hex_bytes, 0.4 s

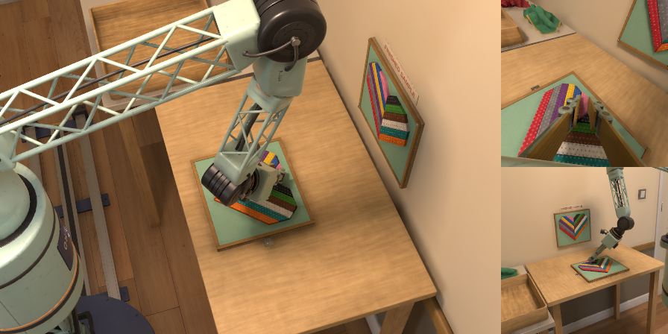R 17 1490 1033, 33 74 58, 87 0 -49, 19. Camera 2343, -3 82 58, 100 3 0

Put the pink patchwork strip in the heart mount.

7DB80280D7FD9077F9FFF
